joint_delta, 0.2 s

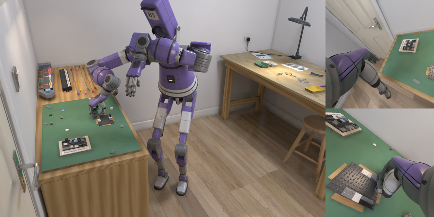R joints 78 63 -60 126 34 -103 103, 466 -306 17, 0 0 -100, 63 -78 0, 0, tips 18 37 107, 19 53 108, 6 44 74, -10 41 66. L joints 132 16 -78 99 66 -98 79, 532 -39 250, 0 0 -100, -100 0 0, 96, tips 15 12 123, 21 -106 124, 4 -106 125, -13 -107 122. Torso joints 363. Base. Camera 1640 487 766, -84 -29 -46, -32 95 0

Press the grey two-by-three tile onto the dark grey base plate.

Rt500504500i500498500m500500500r500500500 B500500500
